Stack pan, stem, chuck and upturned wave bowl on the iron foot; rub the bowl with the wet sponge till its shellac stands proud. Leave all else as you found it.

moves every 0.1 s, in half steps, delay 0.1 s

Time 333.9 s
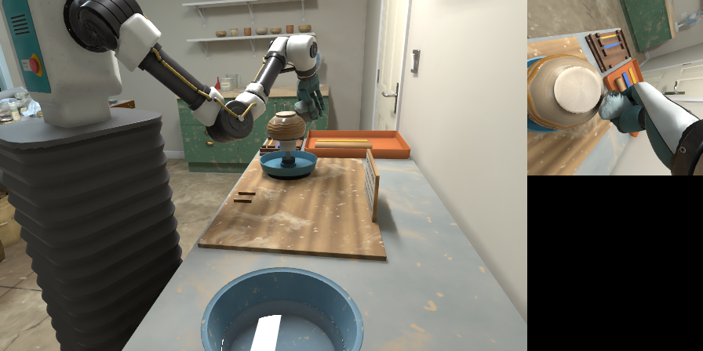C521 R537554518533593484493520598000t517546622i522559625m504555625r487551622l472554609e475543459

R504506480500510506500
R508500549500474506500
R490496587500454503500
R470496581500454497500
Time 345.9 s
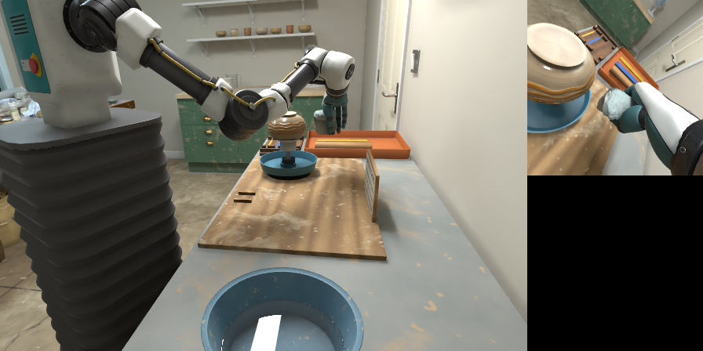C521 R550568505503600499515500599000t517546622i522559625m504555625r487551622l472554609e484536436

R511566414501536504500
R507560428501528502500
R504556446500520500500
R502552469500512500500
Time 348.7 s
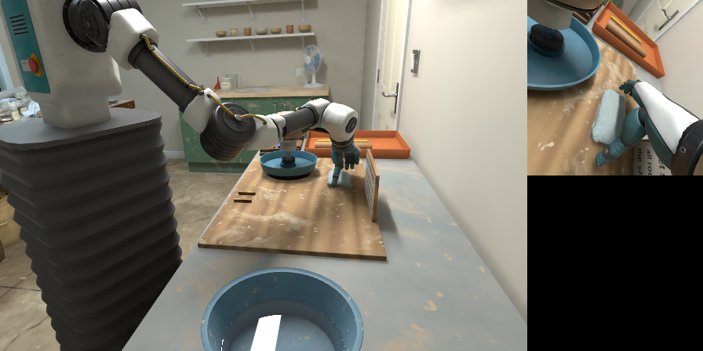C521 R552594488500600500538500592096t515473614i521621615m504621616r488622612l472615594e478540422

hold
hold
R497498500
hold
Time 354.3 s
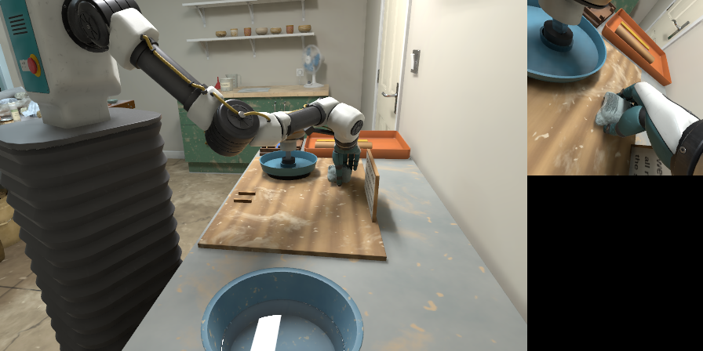C521 R553595488500600499526501597052t515523627i521587628m504592626r488597622l472597606e480539427

R498494501t502524489i500474494m500478497r500486500l500487503
Rr500479500l500480503
R497490500t502519491i500478494m500480497r500480500l500480501
Rt501510496m500489499r500484500l501485500
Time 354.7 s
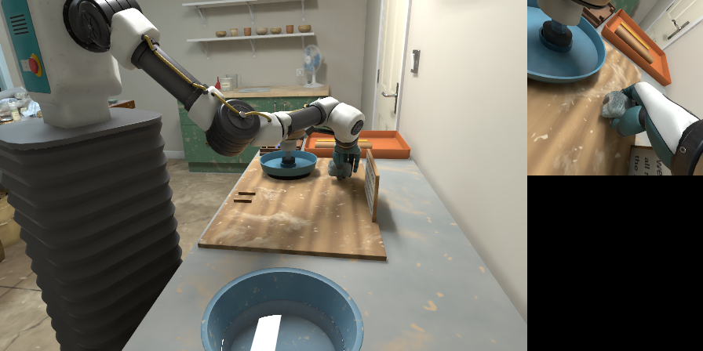C521 R553595488500600500526500597005t517546617i521563623m504569623r488575622l472577609e480539426

R497492500i500492498r500490500l500491500
R498494501t501508498i499492499m500494500r500493500l500493500
R498494501i499492498r500495500l500495500
Rt501510496i499490497m500495499r500495500l500496500
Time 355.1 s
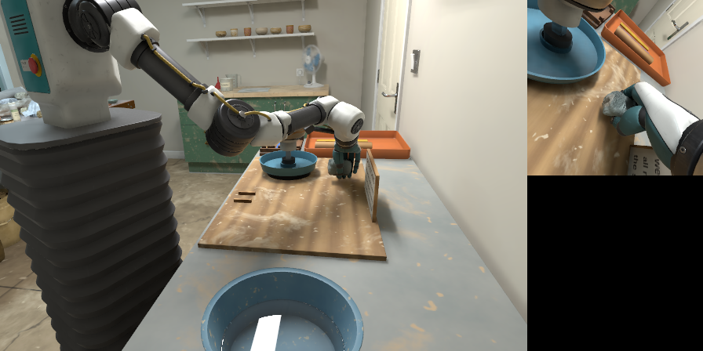C521 R553594488500600500526500597000t517547618i521560623m504563623r488565622l472566609e480539426

Rt502512495i500489497m500495499r500496500l500496500
Rt502512495m500495499r500497500
Ri500488497r500498500l500497500
Rt502513494i499487496m500495499r500497500l500497500
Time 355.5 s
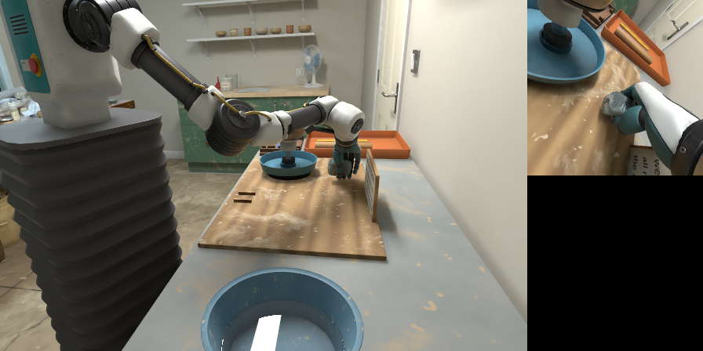C521 R553594488500600500526500597000t516547619i521560624m504559623r488560622l472562609e480539426

Rt502514494
Ri499487496r500498499
Rt502515493i499486495m501496498r500498499l500498500
Ri499485495m501495499
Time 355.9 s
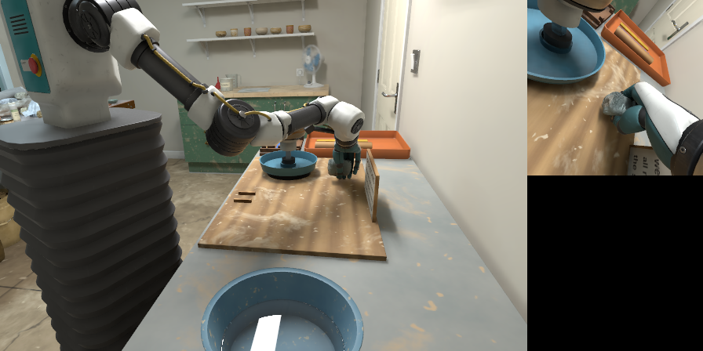C521 R553594488500600500526500597000t516548619i521560625m504557623r488557621l472559609e480539426

Rt502516493r500498500
R497492500
R496472501i500484494m500495498l500499500
R497448503500498500500t503517492m500494498r500499500l500498500
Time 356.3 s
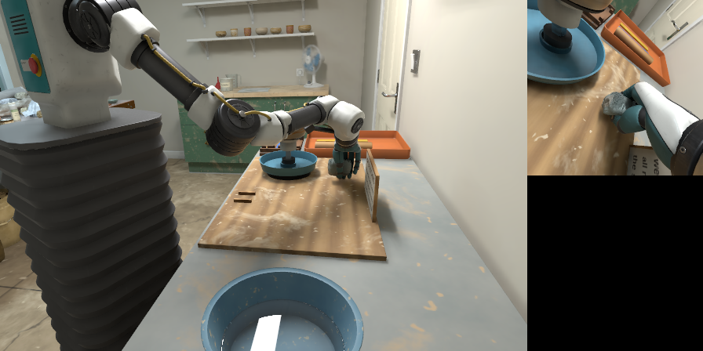C521 R553592489500600500526500597000t516548620i521560625m505557624r488555621l472557609e480538425

R505430509497496500500i499483494
R512420524492492497500t502517491m500494497
R514428556484480493500r500499500
R507440589478468493500t502518491m500494497
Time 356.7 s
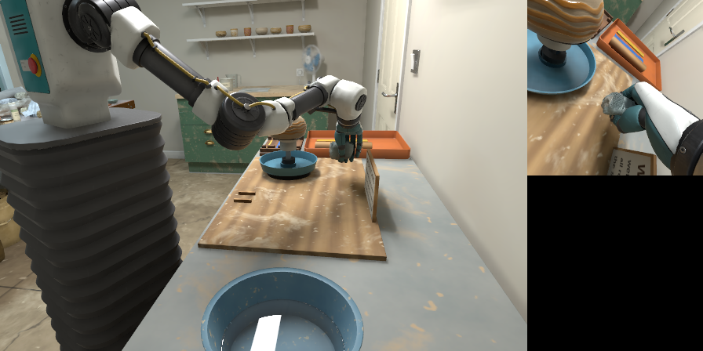C521 R556578493503600494519505598000t516548620i522559625m504556624r488554621l472556609e484535432

R486444604478462493500
R465442598481462490500l501499500
R454444579488466489500i498483494
R451450563494472490500
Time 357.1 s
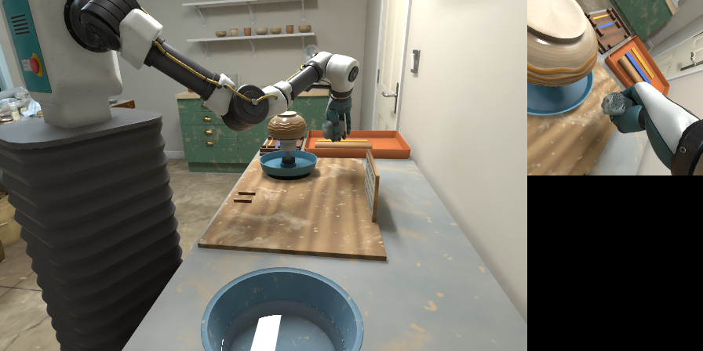C521 R553568512511598483496518598000t516548620i522560625m504556624r488553621l472555609e485534454

R459464541497480490500
R468476527499486493500i500482493r500499500
R479486515499492496500
R488492510500494497500
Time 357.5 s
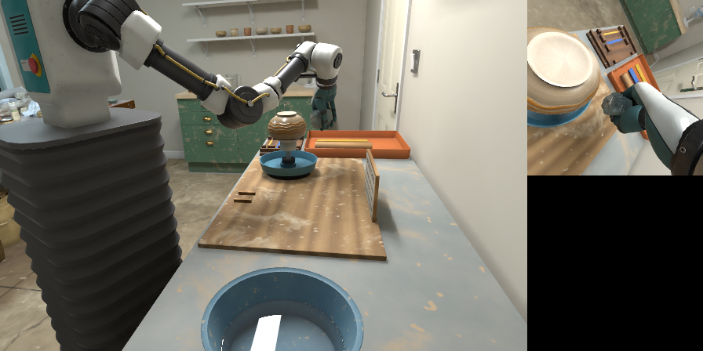C521 R545562520520596483483520596000t516547621i522559625m504556624r488553621l473555609e481535464

R491494505
hold
hold
hold
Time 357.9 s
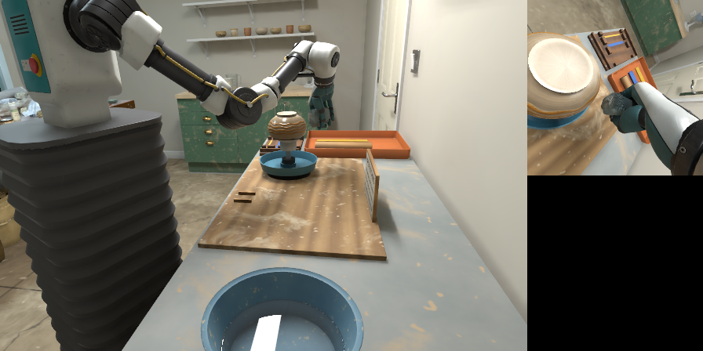C521 R544561521521596484482520596000t516547621i523559625m504556624r488553621l473555609e480535464

hold
hold
R499496498
hold
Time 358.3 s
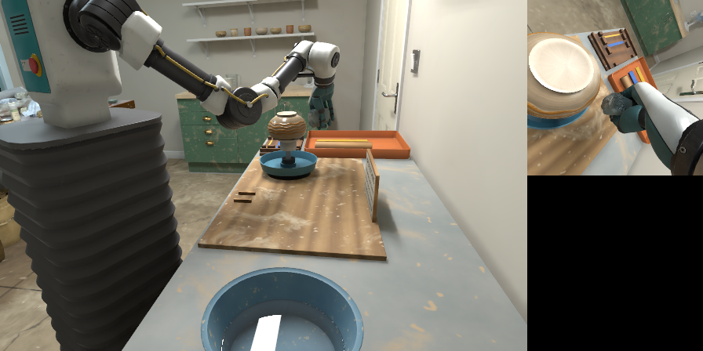C521 R544561521521596483482520596000t516547621i523559625m504556624r488553621l473555609e480535464

hold
hold
R483500496
R469504492
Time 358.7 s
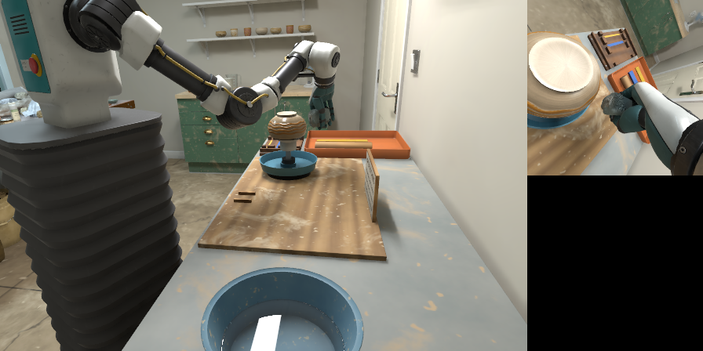C521 R544561521521596484482520596000t516547621i523559625m504556624r488553621l473555609e480535464

R469504492
R478500495
hold
hold
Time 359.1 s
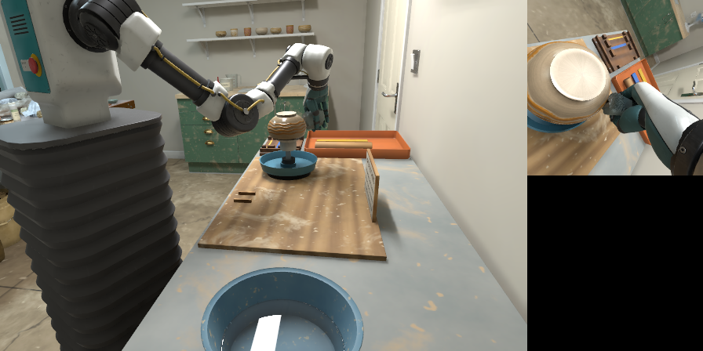C521 R539563519521596484482520596000t516547621i523559625m504556624r488553621l473555609e478539460

hold
hold
R485474505502492487500
R479454503506488476500
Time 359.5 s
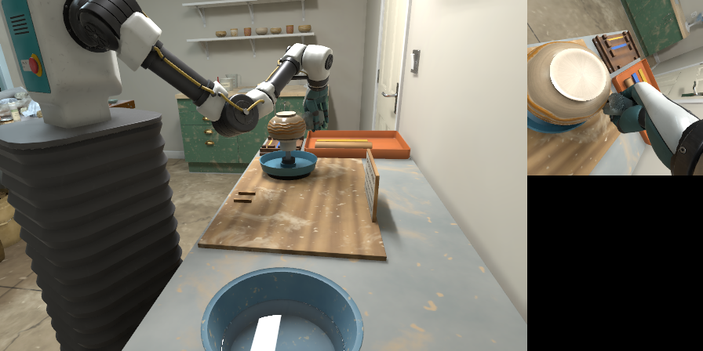C521 R539562519522596484482520596000t516547621i523559625m504556624r488553621l473555609e478539460

R478460474505508478500
R484476448503524485500
R488484486502504490500
R488484544502472493500
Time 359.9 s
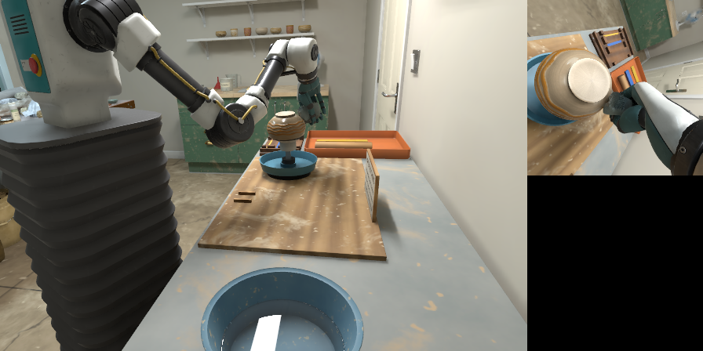C521 R536555514535592485490520598000t516547621i522559625m504556624r488553621l473555609e475544452

R473492573502454496500
R464500562500456497500
R490502513498488501500
R521498463498524504500
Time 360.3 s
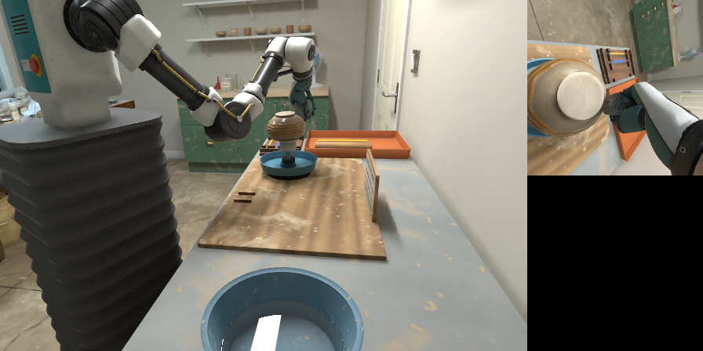C521 R532555526539592495466520592000t516547621i523559625m504556624r488552621l473555609e473543462

R530502430500542506500
R520506431500540506500
R507504486498508504500
R496500551498472504500
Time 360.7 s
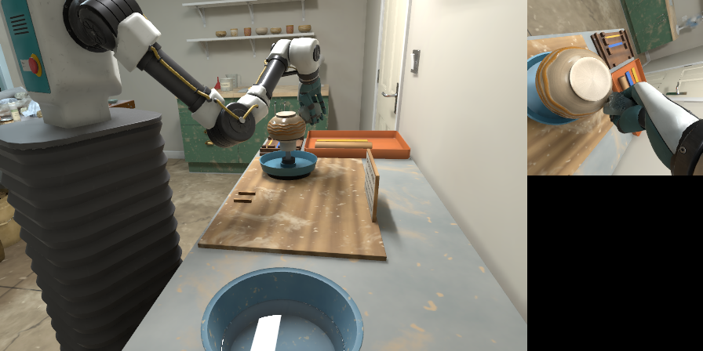C521 R537556515534593486485520597000t516547621i522559625m504556624r488552621l473555609e476543453

R472498582498454501500
R458498568500456497500
R480492514502488496500
R516486457503524495500
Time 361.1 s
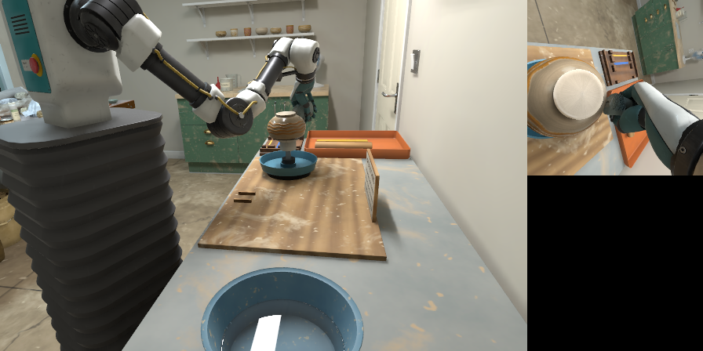C521 R532557528536593495461520590000t516547621i523559625m504556624r488552621l473555609e474541464

R522486424503544492500
R508490427503540492500
R497490487502506496500
R488492547499472498500
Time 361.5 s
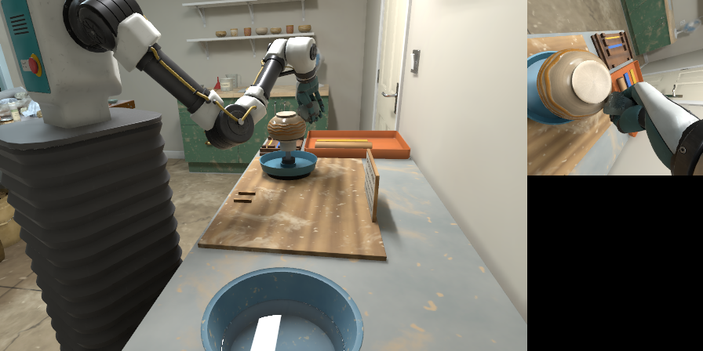C521 R536555514538592488486519597000t516547621i522559625m504556624r488552621l473555609e475544452

R473498576498454501500
R465506564498456504500
R496510514498490507500
R533510464497526508500
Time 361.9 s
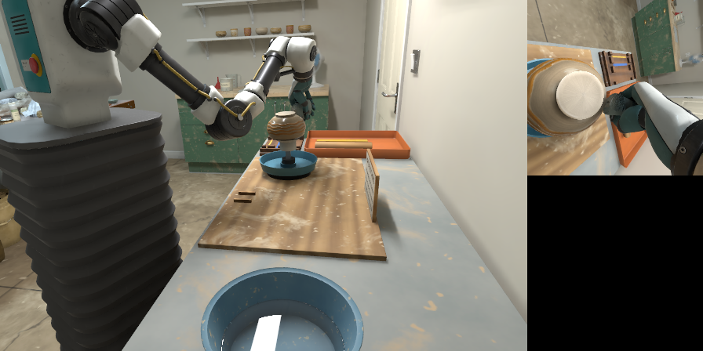C521 R532556528538592497459519589000t516547621i523559625m504556624r488552621l473555609e473543463

R544518425495544512500
R533530422495540515500
R517536480494510518500
R506536550493478519500
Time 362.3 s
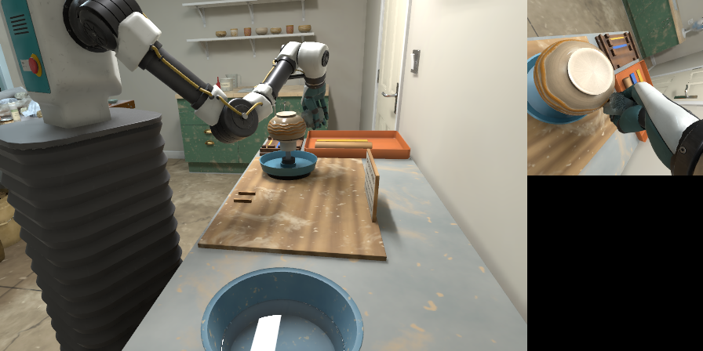C521 R540563515525596485480520596000t516547621i523559625m504556624r488552621l473555609e478540455

R478534588493458519500
R447534585492452518500
R466530531493478514500
R511524467495516512500
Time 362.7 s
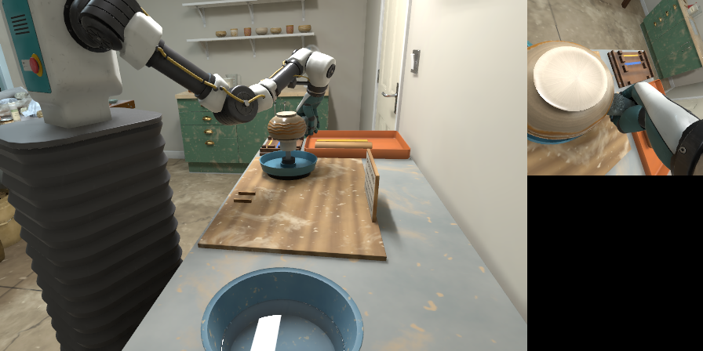C521 R534570530516598485453521586000t516547621i523559625m504556624r488552621l473555609e477535472

R533518416497540508500
R520514404498546507500
R503506458498520504500
R493500538500482503500
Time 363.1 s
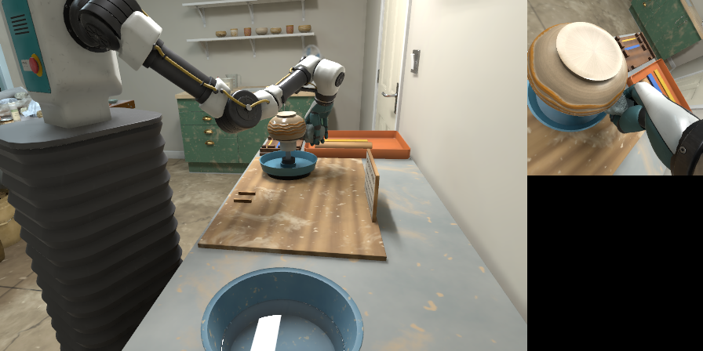C521 R539575514505598480474521594000t516547621i523559625m504556624r488552621l473555609e480537460

R472492587500456500500
R449488588500452497500
R470490536500478497500
R518494469502516499500
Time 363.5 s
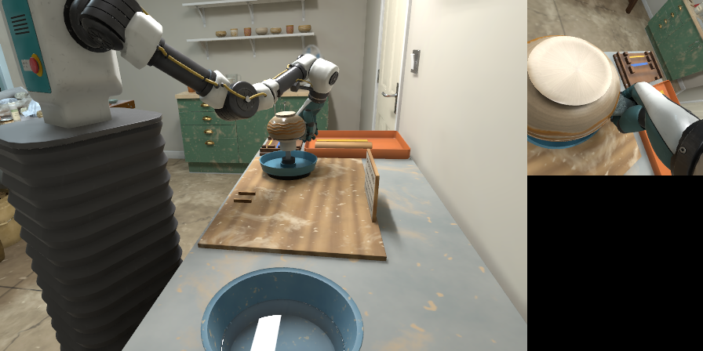C521 R532574529511598482451521584000t516547621i523559625m504556624r488552621l473555609e477532475

R542494420502540496500
R530490409503546495500
R508484464503518492500
R497478542505482490500
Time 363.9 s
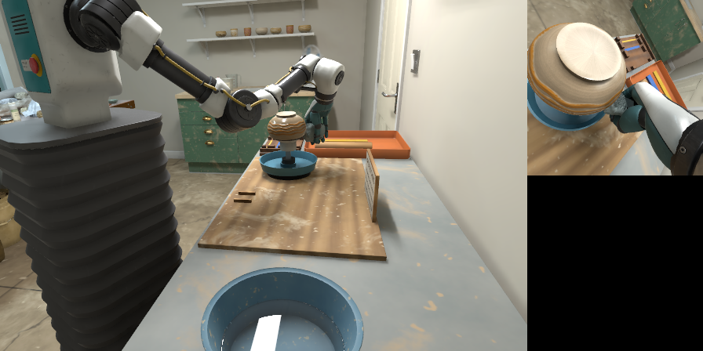C521 R539573514509598481474521594000t516547621i523559625m504556624r488552621l473555609e480537461

R472472593505456488500
R447466592505452488500
R470462539507478486500
R520462467507516486500
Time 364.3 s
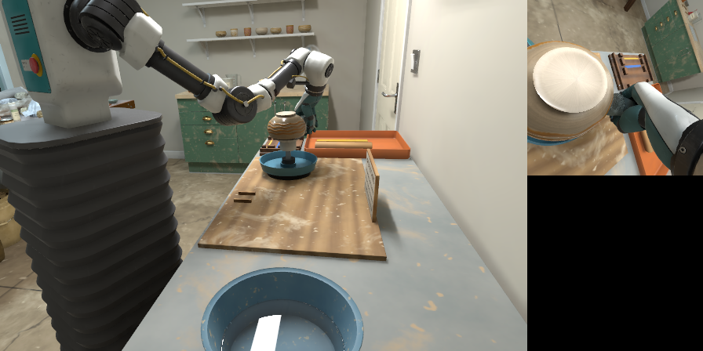C521 R533566531522597489452521585000t516547621i523559625m504556624r488552621l473555609e476536472

R539466422507538486500
R525468413507542486500
R506476437504532489500
R494488468500516494500
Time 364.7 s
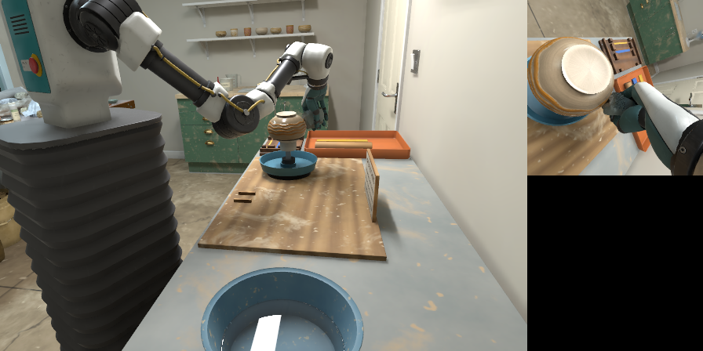C521 R540560515528595487477520595000t516547621i523559625m504556624r488552621l473555609e478541454

R492496494500506497500
R494496500
hold
hold
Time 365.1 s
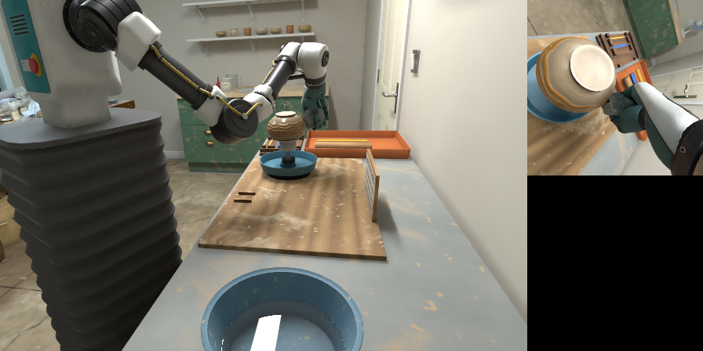C521 R539560514529595486480520596000t516547621i523559625m504556624r488552621l473555609e478541452

R497498497
hold
R496498498
hold
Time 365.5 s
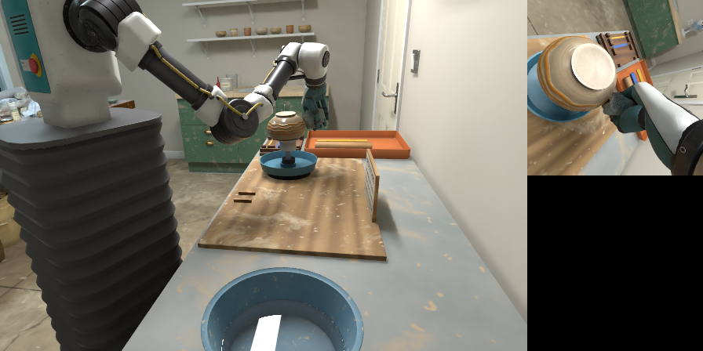C521 R539560514529595486480520596000t516547621i523559625m504556624r488552621l473555609e478541452

hold
R487482534502484496500
R475468569504466489500
R453470577505454488500
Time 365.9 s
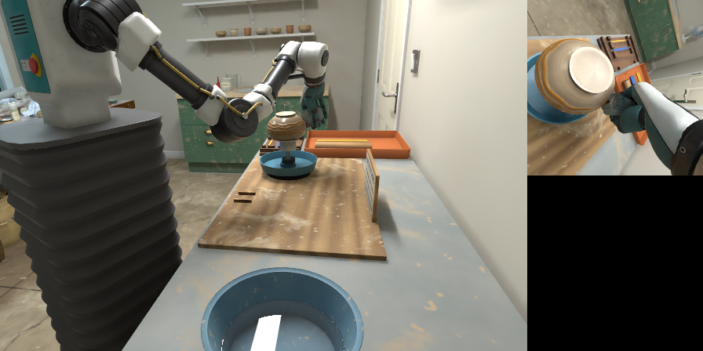C521 R538559518532594489473520594000t516547621i523559625m504556624r488552621l473555609e478541454

R444482558505456488500
R475486508505488490500
R514486461505524493500
R528492431503542497500
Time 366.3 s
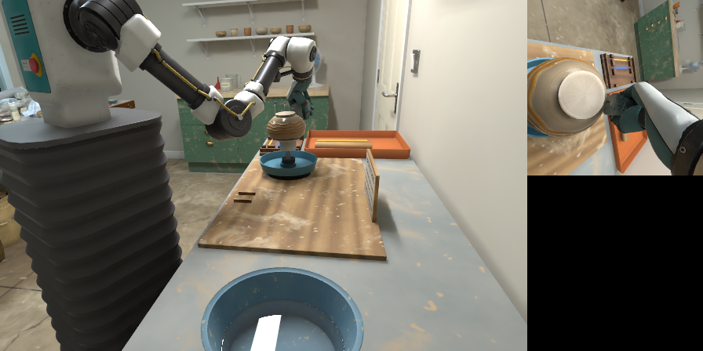C521 R532555527540591499459520589000t516547621i523559625m504556624r488552621l473555609e474543463

R519498433502540499500
R505498488498508501500
R491498548497472503500
R469502577498452504500
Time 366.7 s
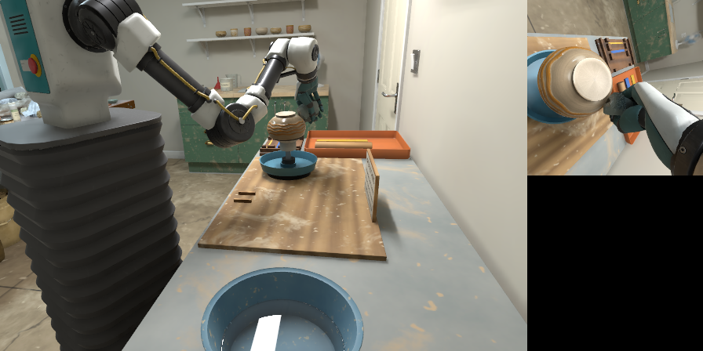C521 R536555521540592494468519593000t516547621i523559625m504556624r488552621l473555609e475543457

R458508565497454505500
R493506514497488505500
R530502464498524504500
R538500428500544500500
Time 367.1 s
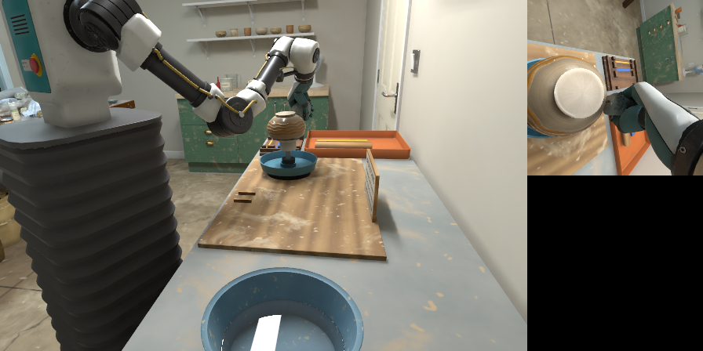C521 R533557528537593498455520587000t516547621i523559625m504556624r488552621l473555609e474541465

R523498428500540497500
R498490483502508496500
R477482546503472495500
R453486572503454492500
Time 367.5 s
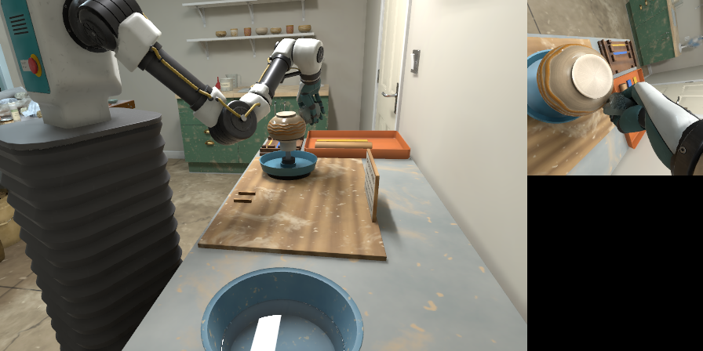C521 R537556519537593493469519593000t516547621i522559625m504556624r488552621l473555609e477542454

R447490558503456492500
R484494509502488496500
R524494464502524499500
R536498435501544502500
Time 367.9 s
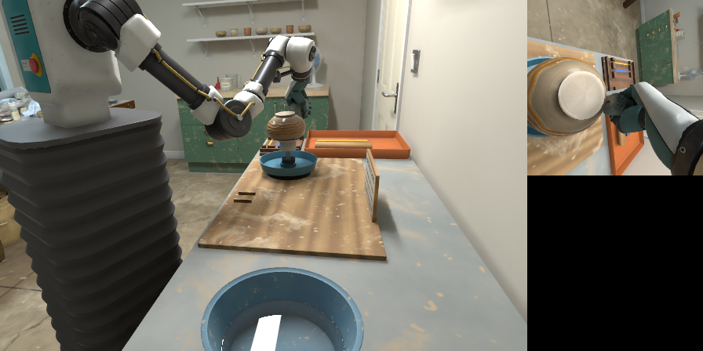C521 R531555528542591502453520586000t516547620i523559625m504556624r488552621l473555609e473543462

R526504435498540504500
R511506491495508507500
R495508552495472510500
R471516583493452511500
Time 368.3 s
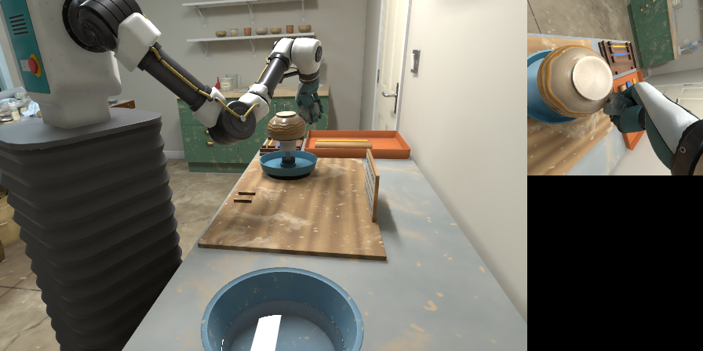C521 R537556520538592494467520592000t516547621i523559625m504556624r488552621l473555609e476543454

R459526572490456513500
R497538518489490518500
R543544461490524519500
R552546419490542519500
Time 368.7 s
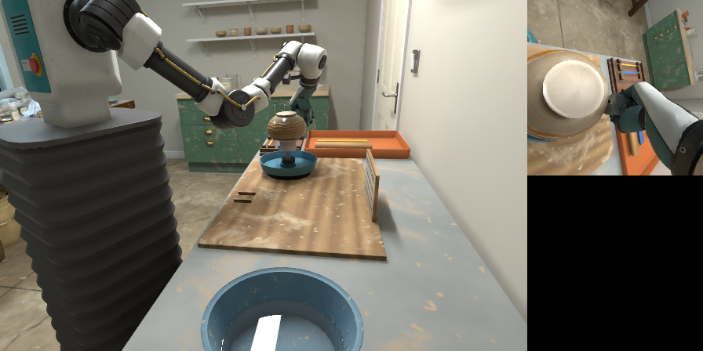C521 R536565528526596492451520585000t516547621i523559625m504556624r488552621l473555609e477536468

R529544414492542518500
R502532477492510515500
R479518552493472511500
R449506585495454507500
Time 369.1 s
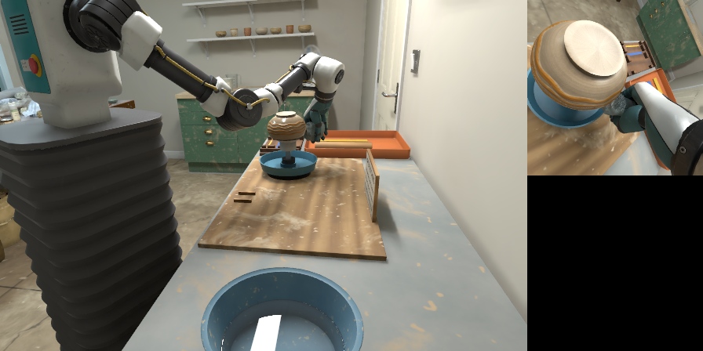C521 R539573520513598484459520589000t516547621i523559625m504556624r488552621l473555609e480536463

R438502569495456504500
R479500513498488501500
R530498456500524500500
R546500416502544499500
